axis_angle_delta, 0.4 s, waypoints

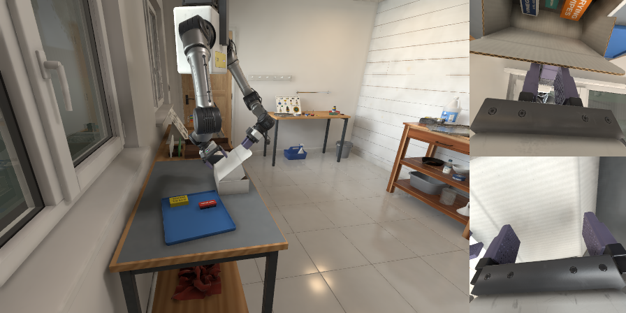R 99 -116 156, 60 15 -79, -75 -24 -62, 94. L 236 -42 233, -60 -24 -76, 38 -93 0, 24. Base. Camera 404 -1204 605, -18 92 -35, 98 20 2

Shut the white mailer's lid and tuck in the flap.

right position: 0.2 1.9 -3.7; rotation: 0.44 -0.51 0.74 8.1
left position: 0.0 0.0 0.0; rotation: -0.59 -0.81 -0.05 0.1
base: 0.0 0.0 0.0
